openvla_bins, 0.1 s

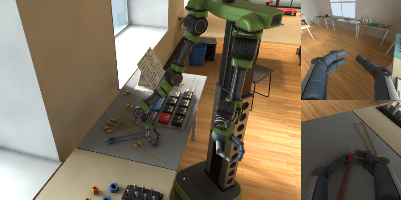R 31 289 1914, 27 94 -23, -78 7 -62, 22, tips 0 -20 145, 12 19 147, -12 19 146. L 335 230 1102, 29 78 -56, -96 23 -17, 24, tips 0 21 145, 12 -20 146, -12 -20 146. Base. Camera 1313, -2 -84 -55

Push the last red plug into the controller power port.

128 129 129 128 128 128 35 128 128 128 128 128 128 128 128 128 128 128 128 128 128 128 49 128 128 128 128 128 128 128 128 128 128 128 128
